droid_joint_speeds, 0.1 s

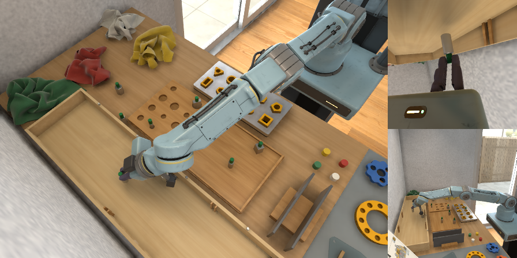R joints -1 71 -20 33 -32 49 42, 880 -154 80, 53 -52 -67, 70 71 0, 11. Torso joints 455. Base. Camera 918 157 737, -35 -36 -87, -68 73 -3

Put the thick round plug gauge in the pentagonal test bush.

[-0.31, -0.50, -0.27, 0.81, -0.07, -0.04, 0.45, 1.00, 0.000, 0.000, 0.000, 0.00]
